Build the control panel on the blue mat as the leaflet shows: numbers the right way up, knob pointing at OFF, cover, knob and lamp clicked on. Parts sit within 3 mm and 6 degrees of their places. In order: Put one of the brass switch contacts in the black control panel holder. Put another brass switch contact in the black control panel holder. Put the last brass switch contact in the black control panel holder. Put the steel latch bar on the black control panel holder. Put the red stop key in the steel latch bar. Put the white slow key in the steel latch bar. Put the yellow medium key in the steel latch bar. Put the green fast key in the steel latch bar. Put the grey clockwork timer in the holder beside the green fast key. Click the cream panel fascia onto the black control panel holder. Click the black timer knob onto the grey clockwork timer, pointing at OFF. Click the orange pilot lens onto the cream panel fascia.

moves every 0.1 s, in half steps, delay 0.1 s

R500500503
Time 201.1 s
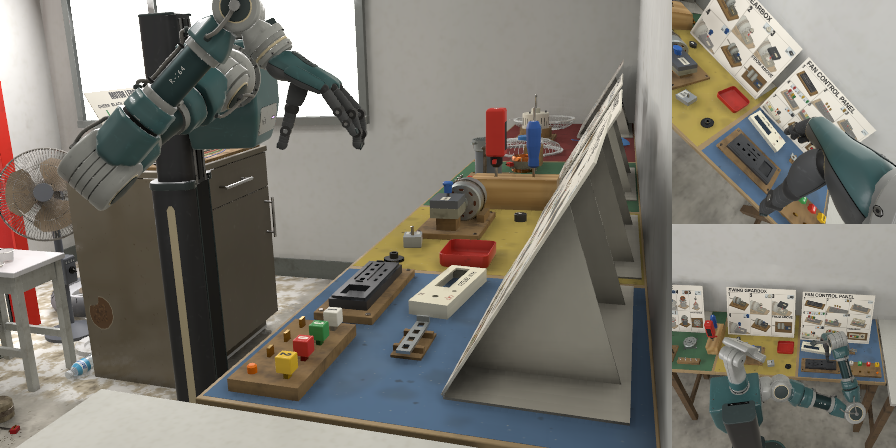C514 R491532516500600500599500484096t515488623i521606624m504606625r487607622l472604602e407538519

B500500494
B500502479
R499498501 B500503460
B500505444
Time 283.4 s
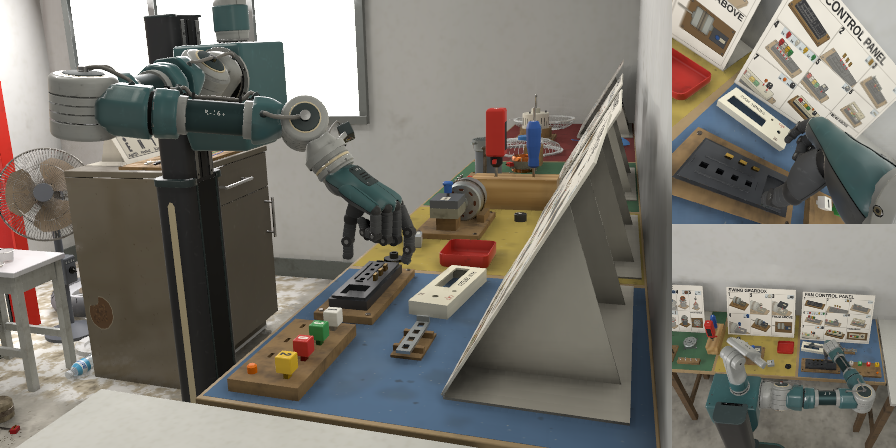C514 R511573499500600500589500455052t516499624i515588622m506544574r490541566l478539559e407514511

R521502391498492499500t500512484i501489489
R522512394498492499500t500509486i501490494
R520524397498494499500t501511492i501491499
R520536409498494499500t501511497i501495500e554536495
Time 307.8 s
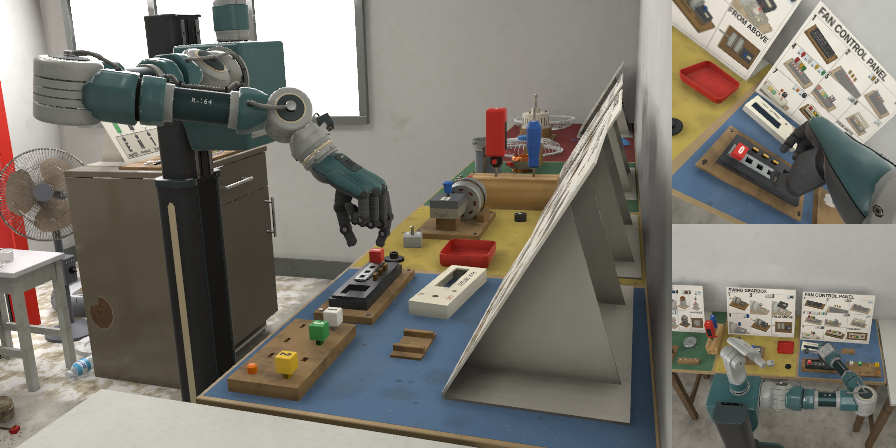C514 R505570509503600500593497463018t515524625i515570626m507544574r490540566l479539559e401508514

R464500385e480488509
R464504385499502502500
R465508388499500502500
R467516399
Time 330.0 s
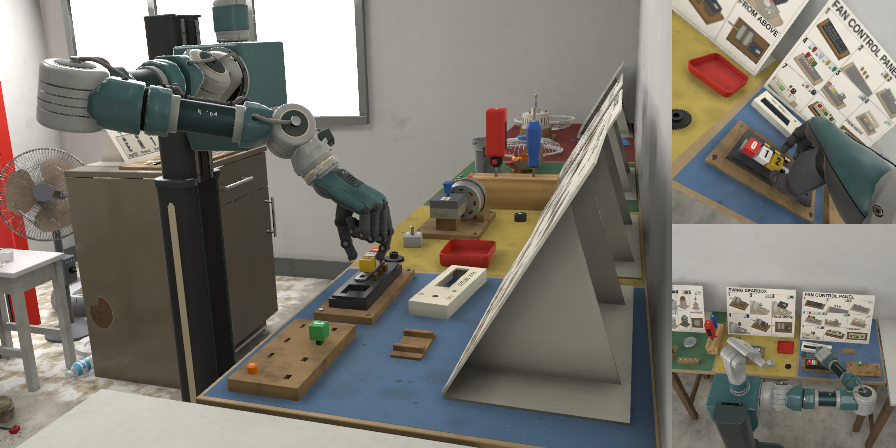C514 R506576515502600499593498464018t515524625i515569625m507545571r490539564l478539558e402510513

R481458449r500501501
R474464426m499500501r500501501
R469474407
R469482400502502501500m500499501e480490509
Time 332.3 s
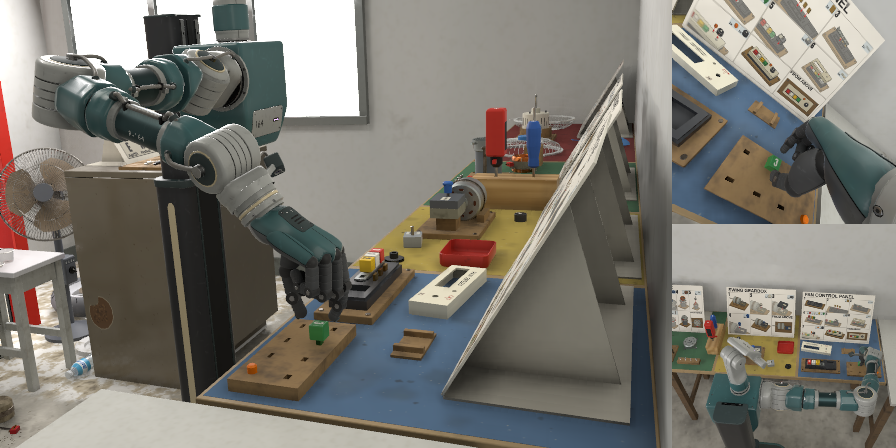C514 R487577458500600500593500463017t516524625i515569625m506543574r490540566l479539560e401509514

R501506503
R502508501
R501508503499502502500
R501508503
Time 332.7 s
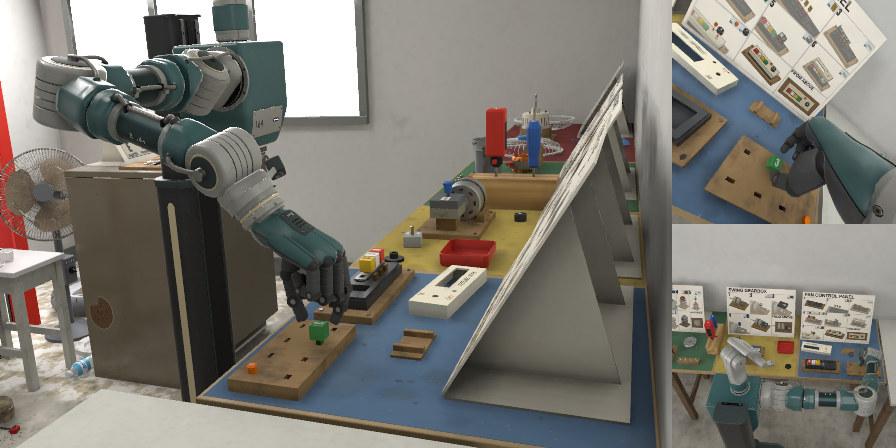C514 R488579458500600500593500463017t516524625i515569625m506543574r490540566l479539560e401509513

R500506504500500500500
R499506502
R499506502
R500506504
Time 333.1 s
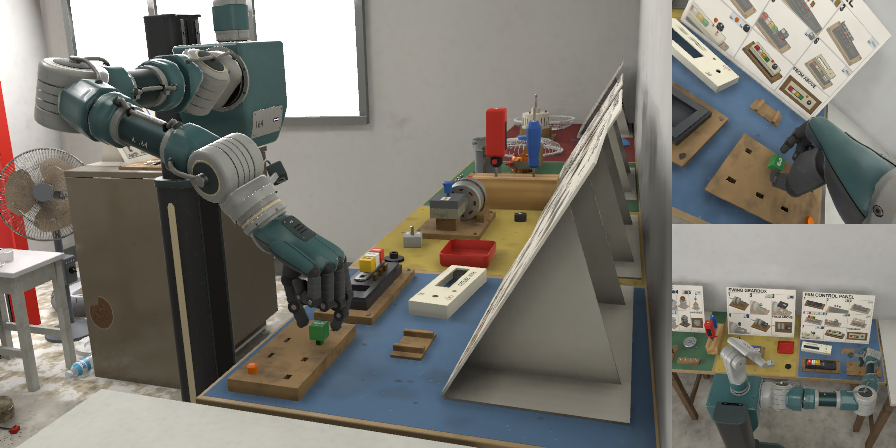C514 R488581458500600500593500463017t516524625i515569625m506543574r490540566l479539560e402510513

R500506504
hold
hold
hold
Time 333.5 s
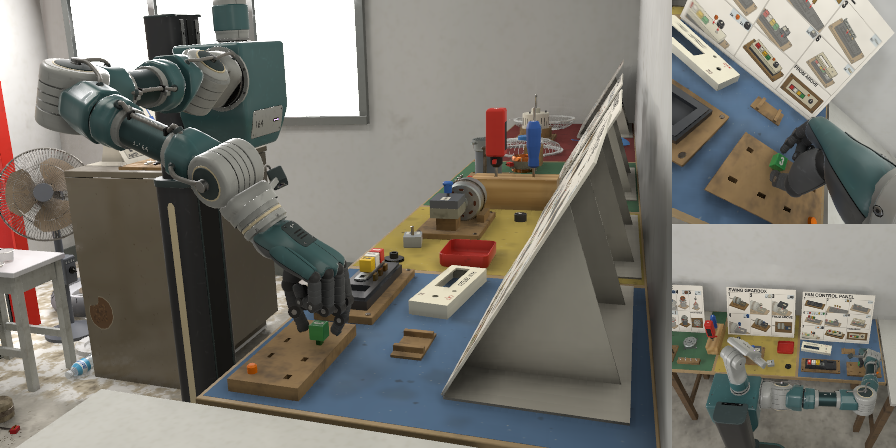C514 R488582458500600500593500463017t516524625i515569625m506543574r490540566l479539560e402510513

Rt500506500i500495500
hold
Ri500495500
Rt499505500i500495500
Rt499505500i500495500
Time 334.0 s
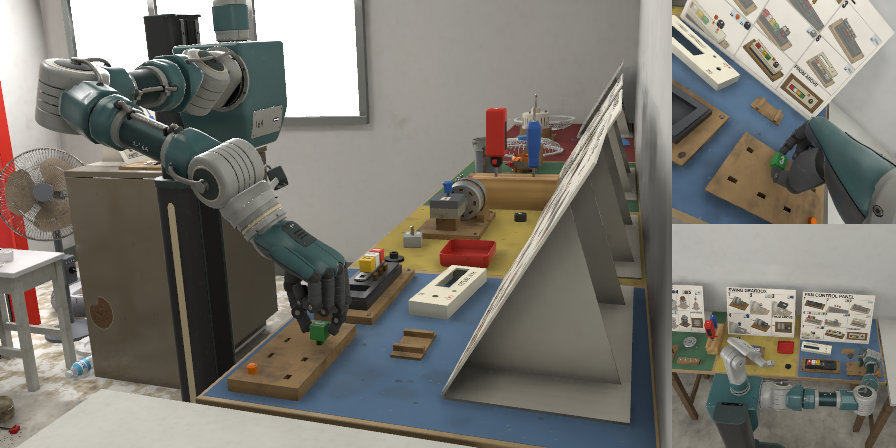C514 R488582458500600500593500463010t516530625i515565625m506543574r490540566l479539560e402510513

Rt499503500i500497500
Rt501504498i501495498l500500499
Rt501508497i501491497m500500497r500500497l500500498
Rt502512496i502488496l501500497
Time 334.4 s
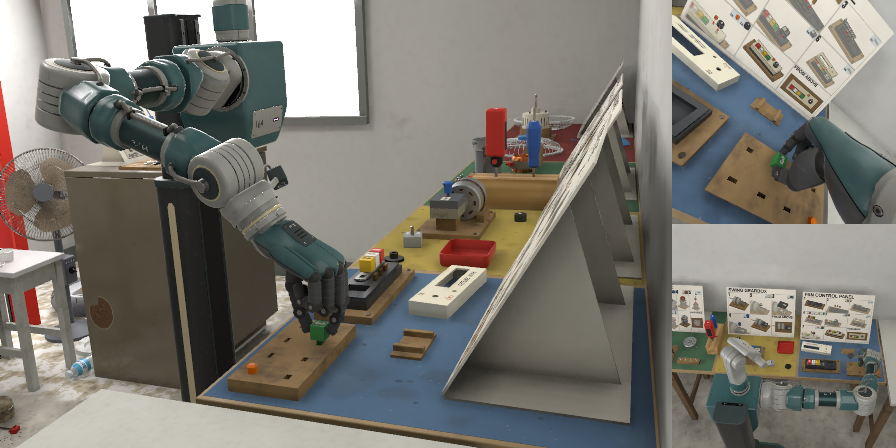C514 R488582458500600500593500463008t515531625i515563626m506543574r490540566l479539560e402510513

Ri501490497m500500497r500500497
Ri502489497m500500497r500500497l501501497
Rm500500497r500500497
Rm500500497r500500497l500500498
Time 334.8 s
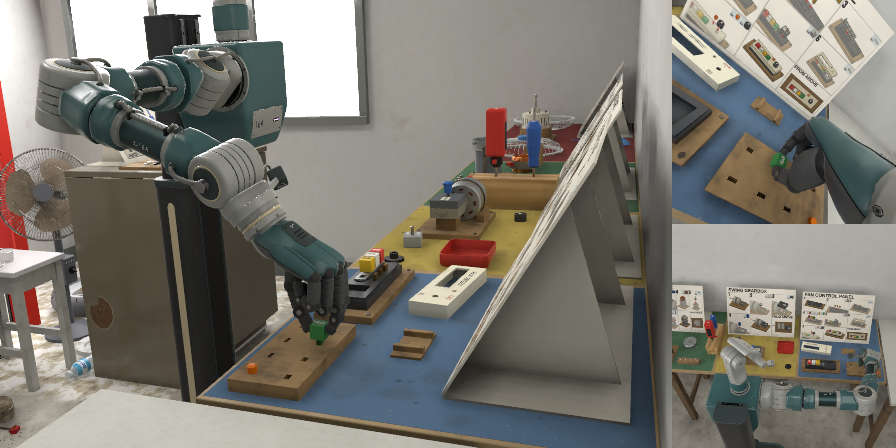C514 R488582458500600500593500463007t515532624i516562625m506544570r490540562l479540556e402510513

Rm500500497r500500497l500500498
hold
R499496502m500500497r500501497l500501498
R499482502
R500466504m500500497l500501498
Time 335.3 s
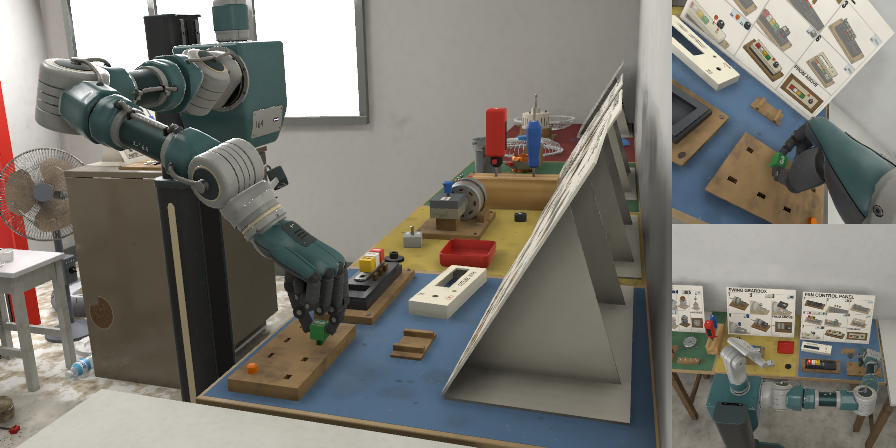C514 R488582458500600500593500463007t515532624i516562625m506544566r490540558l479540553e402510513

R502452515
R508446530m500501498r500501499
R517446557502500501500
R523452582
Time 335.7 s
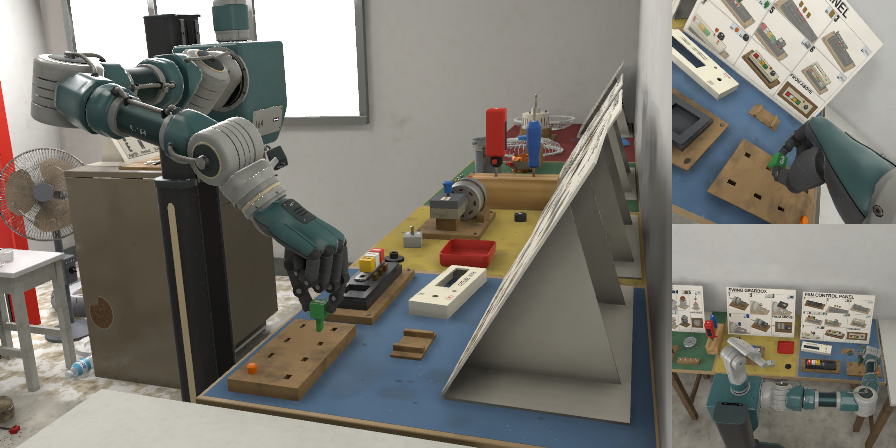C514 R489574460500600500593500463007t515532624i516562625m506544563r490541557l478541551e400508514

R530464602501500503500r499502499l500501499
R533476608501500503500
R535488612
R534494611503500502500
